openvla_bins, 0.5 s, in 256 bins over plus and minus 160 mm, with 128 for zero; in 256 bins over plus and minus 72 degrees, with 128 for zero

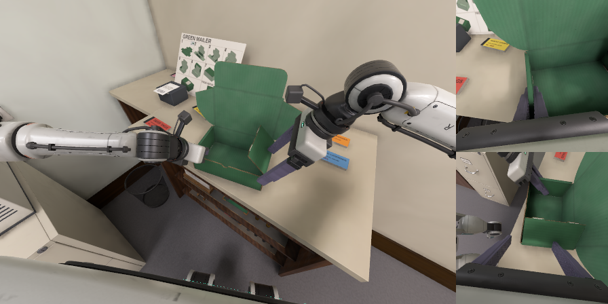R 114 32 427, -38 49 78, 40 -68 62, 110. L -91 -4 571, 25 3 97, 93 28 -25, 9. Base. Camera 447, 0 -67 -74

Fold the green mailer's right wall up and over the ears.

109 132 143 115 153 105 218 128 128 128 128 128 128 0 128 128 128
